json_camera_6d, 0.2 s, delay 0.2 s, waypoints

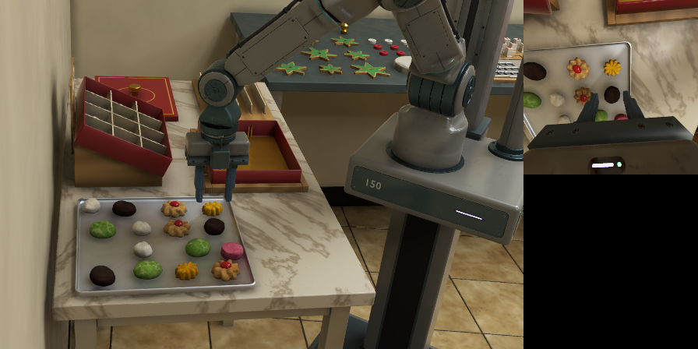R -90 37 1395, -9 88 47, 97 -2 23, 45. Base. Camera 755, 10 -88 -47
{"arm": {"position": [-0.090, 0.037, 1.395], "rotation": [-0.210, -0.481, 0.851, 0.973, -0.021, 0.228], "gripper": 0.045}, "base": [0.000, 0.000, 0.000]}

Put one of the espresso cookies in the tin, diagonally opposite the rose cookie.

{"arm": {"position": [-0.091, 0.051, 1.391], "rotation": [-0.214, -0.482, 0.850, 0.972, -0.021, 0.233], "gripper": 0.048}, "base": [0.000, 0.000, 0.000]}
